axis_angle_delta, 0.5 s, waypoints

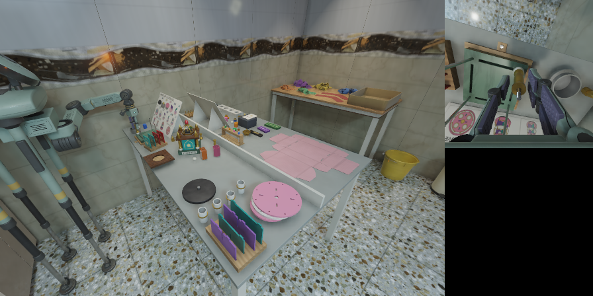R 624 200 102, 0 0 -100, -32 95 0, 34. Base. Camera 462 -1289 663, 46 73 -51, 83 -56 -4

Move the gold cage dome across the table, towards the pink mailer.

position: -1.1 -4.9 8.8; rotation: -0.56 -0.82 0.09 0.3; gripper: 3.7
